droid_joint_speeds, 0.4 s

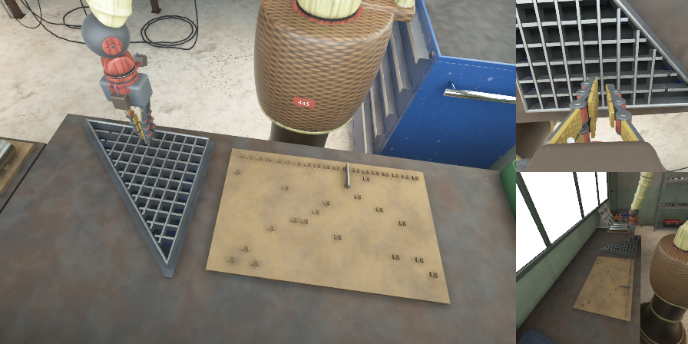R joints 46 26 46 84 -1 24 -50, 403 -385 87, 0 -1 -100, 9 -100 1, 12. Torso joints 384. Camera 856 15 714, -55 -11 -83, -26 97 4

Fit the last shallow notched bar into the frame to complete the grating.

[-0.38, -0.36, 0.22, 0.47, -0.03, -0.34, 0.40, 0.91, 0.000]
